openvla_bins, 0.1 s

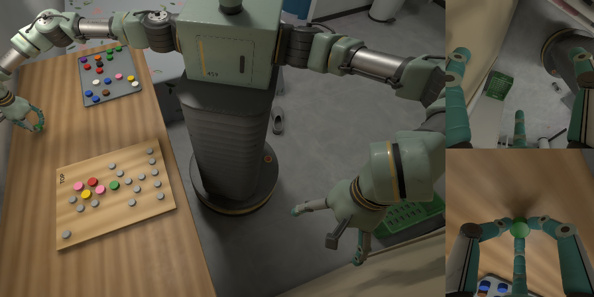R -749 -88 982, 4 52 85, -59 -67 44, 26, tips 0 -20 146, 19 10 146, -18 10 146. L 240 153 521, 4 53 85, -97 -17 16, 142, tips 0 82 147, 71 -41 147, -71 -41 147. Base. Camera 1574, -4 -53 -85

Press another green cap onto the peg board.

141 130 117 128 129 130 19 128 128 128 128 128 128 128 128 128 128 128 128 128 128 128 255 128 128 128 128 128 128 128 128 128 128 128 128
